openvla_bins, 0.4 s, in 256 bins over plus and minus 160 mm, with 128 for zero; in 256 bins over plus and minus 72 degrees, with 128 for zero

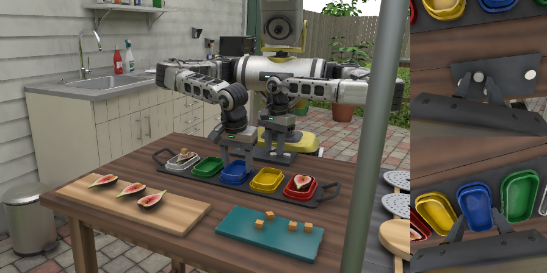R 91 82 934, 10 87 48, -88 -15 45, 57. L 221 41 1061, 0 95 31, -66 -23 71, 34. Base. Camera 407, 0 -95 -31

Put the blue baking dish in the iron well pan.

128 133 129 128 128 128 168 127 135 130 128 128 128 47 128 128 128
